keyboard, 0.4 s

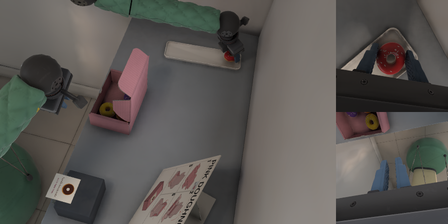R -222 834 580, 3 94 33, -25 33 -91, 14. L 344 1055 996, 33 93 19, 50 0 -87, 50. Base. Camera 1889, 7 83 55, 100 -8 0

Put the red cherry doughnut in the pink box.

L> a51 r38 s8 e6 x2
